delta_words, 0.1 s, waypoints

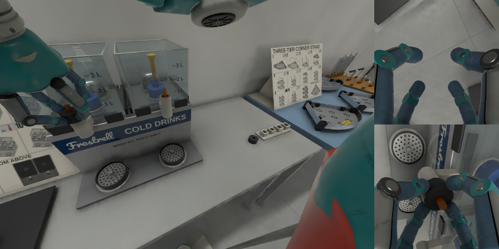R -214 129 190, -13 95 27, 28 -23 93, 29, tips 0 -20 122, 23 0 124, 0 22 123, -19 0 121. L -458 164 -195, -1 100 1, 79 0 62, 45, tips 0 30 123, 29 0 123, 0 -29 123, -29 0 123. Base. Head -38 40. Camera 1107, 0 64 77, 100 0 0

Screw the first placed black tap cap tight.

R left 1 away 1 tipaway 0 open 5t500497500i503500500m500503500r497500500 L right 0 tipaway 0 open 1i501500500m500499500r499500500 B500500500 E499502
